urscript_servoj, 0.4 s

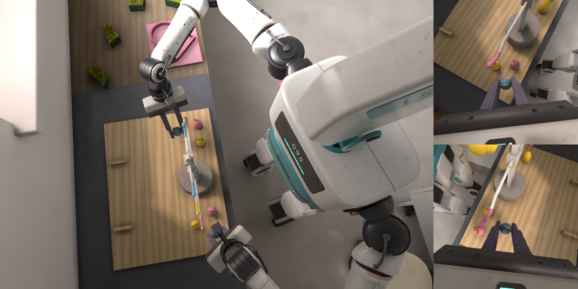R joints 79 79 -90 114 -73 66 -59, 385 -272 927, 2 46 -89, 100 -4 0, 31. L joints 61 45 -66 122 -106 81 2, 403 90 931, 13 -34 -93, -94 -35 0, 31. Torso joints 394. Base. Camera 394 74 1915, -11 -24 -96, -91 41 0
servoj([1.3843, 1.3844, -1.5665, 1.9823, -1.2656, 1.1548, -1.0380]) # right
rq_move(194) # right
servoj([1.0639, 0.7908, -1.1523, 2.1348, -1.8584, 1.4204, 0.0302]) # left
rq_move(193) # left
set_torso([0.394])
set_base([0.000, 0.000, 0.0000])

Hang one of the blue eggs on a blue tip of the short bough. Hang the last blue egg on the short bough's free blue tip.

servoj([1.5309, 1.3436, -1.4158, 1.9209, -1.1566, 1.4013, -0.9472]) # right
rq_move(199) # right
servoj([1.2671, 0.7352, -1.0314, 2.0702, -1.5516, 1.6075, -0.1565]) # left
rq_move(199) # left
